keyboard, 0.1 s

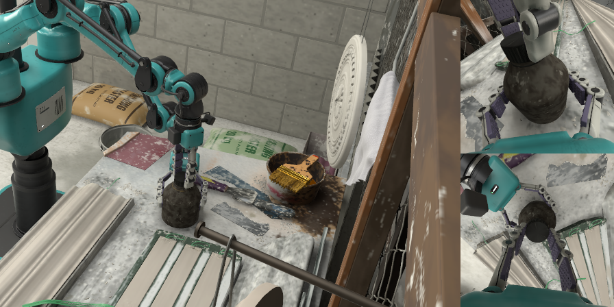R -24 848 1151, 0 100 0, 57 0 -82, 46. L -23 938 1140, 2 34 -94, -100 0 -2, 98. Camera 994, 7 55 83, 99 -12 0

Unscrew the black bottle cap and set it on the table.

R> w1 q11 x13 L> x10
